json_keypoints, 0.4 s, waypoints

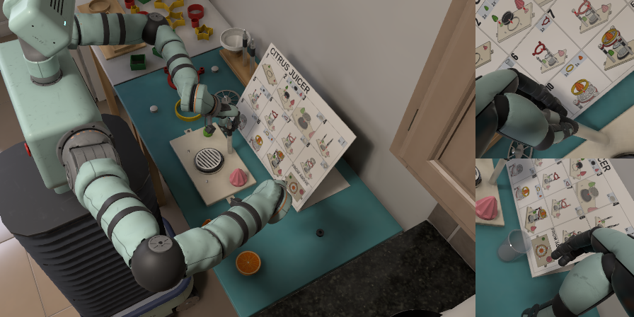R 392 -398 992, 0 1 -100, 76 65 0, 65, tips 12 0 104, 17 78 106, 4 78 105. L 434 -85 933, 0 0 -100, -100 -7 0, 8, tips 13 -29 104, 17 -49 105, 3 -50 104. Base. Camera 33 -878 1999, 28 52 -81, 88 -48 -1
{"right": {"points": [392.6, -398.8, 1111.8, 359.8, -425.6, 991.8, 424.7, -370.2, 991.9], "thumb": [12.5, 0.1, 104.2], "index": [17.3, 78.0, 105.5], "middle": [3.7, 78.2, 105.1]}, "left": {"points": [434.7, -84.3, 1052.9, 420.6, -85.7, 933.0, 448.1, -83.9, 932.9], "thumb": [13.1, -29.4, 103.7], "index": [17.3, -49.1, 104.6], "middle": [2.9, -49.9, 104.3]}, "base": [0.0, 0.0, 0.000]}

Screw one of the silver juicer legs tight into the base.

{"right": {"points": [392.7, -397.8, 1112.2, 359.9, -424.8, 992.2, 424.7, -369.5, 992.3], "thumb": [12.6, -0.2, 104.1], "middle": [3.9, 78.9, 105.8]}, "left": {"points": [434.9, -83.6, 1053.5, 427.4, -75.9, 933.6, 441.1, -90.4, 933.5], "thumb": [14.0, -44.4, 97.8], "index": [16.9, -38.1, 100.9], "middle": [3.8, -45.1, 102.4]}, "base": [0.1, 0.0, 0.000]}
